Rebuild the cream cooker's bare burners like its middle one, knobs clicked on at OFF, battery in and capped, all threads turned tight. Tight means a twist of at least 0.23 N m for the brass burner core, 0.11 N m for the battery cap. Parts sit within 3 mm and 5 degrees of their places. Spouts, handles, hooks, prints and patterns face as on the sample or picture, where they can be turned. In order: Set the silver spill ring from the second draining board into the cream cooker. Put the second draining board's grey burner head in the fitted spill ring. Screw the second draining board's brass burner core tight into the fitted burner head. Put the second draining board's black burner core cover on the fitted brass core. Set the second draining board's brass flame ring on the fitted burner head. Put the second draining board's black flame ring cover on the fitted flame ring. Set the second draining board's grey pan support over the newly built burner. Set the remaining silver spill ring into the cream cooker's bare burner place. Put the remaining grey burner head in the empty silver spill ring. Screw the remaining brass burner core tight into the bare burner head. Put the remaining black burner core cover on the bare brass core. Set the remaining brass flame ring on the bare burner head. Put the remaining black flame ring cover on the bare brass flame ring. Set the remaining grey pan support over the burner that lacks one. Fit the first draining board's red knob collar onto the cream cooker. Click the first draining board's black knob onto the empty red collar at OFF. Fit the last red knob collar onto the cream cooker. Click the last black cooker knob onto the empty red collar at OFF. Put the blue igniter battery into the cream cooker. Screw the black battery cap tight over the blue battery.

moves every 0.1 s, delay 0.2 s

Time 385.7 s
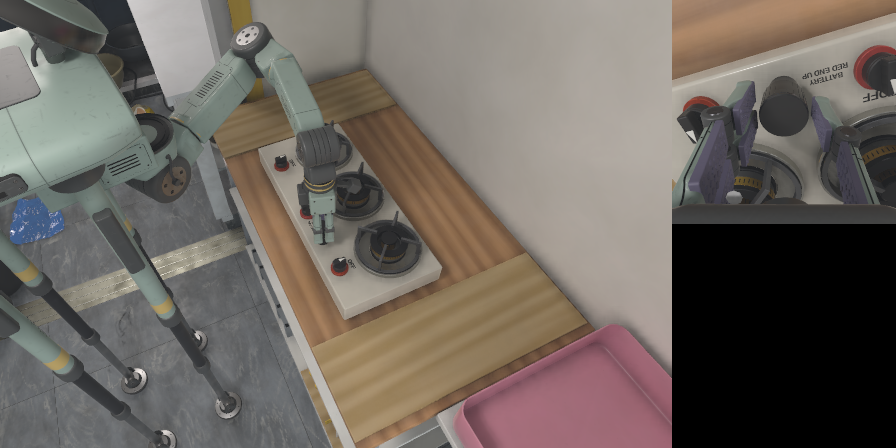C552 R492713411500600500464500593046e455653493

R500500500500439500500e501501499
R500500500501438500500e499496500
R500500500500442500500
R500500500500463500500
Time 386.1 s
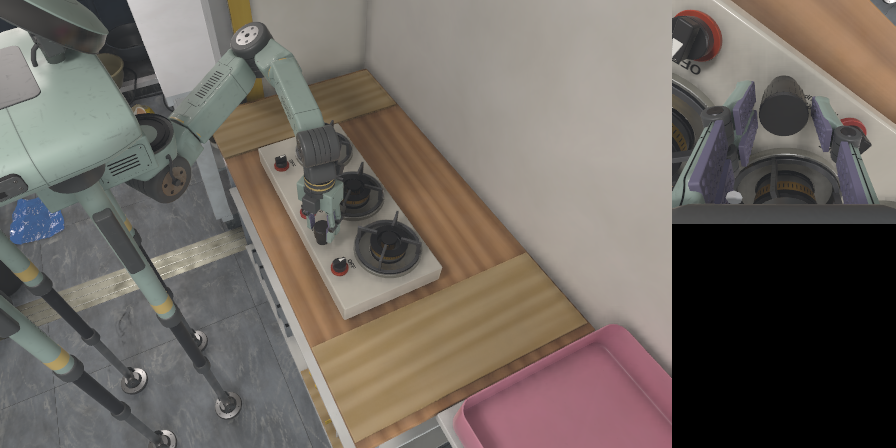C552 R492713411500600500402500519046e455653493

hold
hold
R500500500500500500500
hold
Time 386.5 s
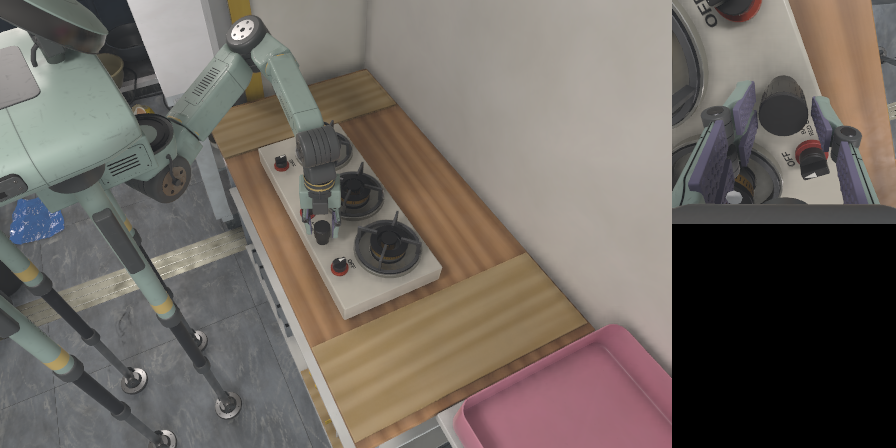C552 R492713411500600500400500497046e454649492

hold
R500500500500500500487
hold
hold
hold
